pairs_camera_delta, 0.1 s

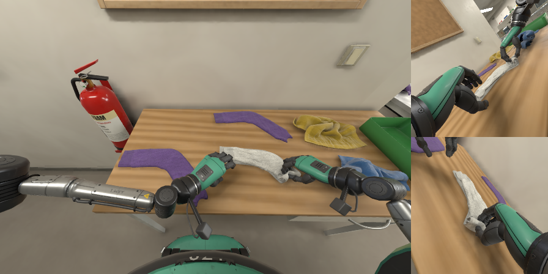R 309 143 506, -9 53 85, -51 -76 42, 3, tips 17 46 118, 21 63 123, 4 65 123, -13 66 122, -28 69 110. L 69 121 468, 46 23 86, -59 80 11, 44, tips 15 -17 125, 21 -76 125, 4 -76 125, -13 -76 121, -28 -79 109. Base. Head 0 43. Camera 1316, 0 -66 -75

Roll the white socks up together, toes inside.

R: position x=-1 y=+0 z=+3 rotation rx=+1.0 ry=-0.4 rz=+0.3 grip=-3 thumb thumb_x=+1 thumb_y=+5 thumb_z=-1 index index_x=-1 index_y=-9 index_z=-2 middle middle_x=+0 middle_y=-5 middle_z=+0 ring ring_x=+0 ring_y=-3 ring_z=+0 little little_x=+0 little_y=-5 little_z=+0 | L: position x=+0 y=+0 z=+0 grip=-1 thumb thumb_x=+0 thumb_y=+0 thumb_z=+0 middle middle_x=+1 middle_y=+0 middle_z=+1 little little_x=+0 little_y=+0 little_z=+0 | base forward=+0 left=+0 turn_left=+0.0
